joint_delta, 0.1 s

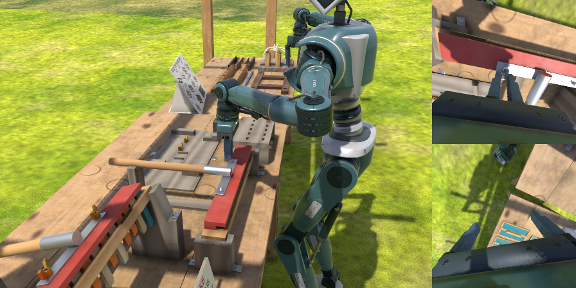R joints 110 98 -91 134 -79 106 -103, 266 -381 266, -1 0 -100, 64 77 -1, 110. L joints 109 111 -114 134 -99 90 -141, 248 418 152, 1 0 -100, -24 97 0, 14. Torso joints 445. Base. Camera -236 1397 703, 43 -80 -43, -89 -46 -3

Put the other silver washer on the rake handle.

R500501500500500500500500 L497509503507498502498490 B500500500
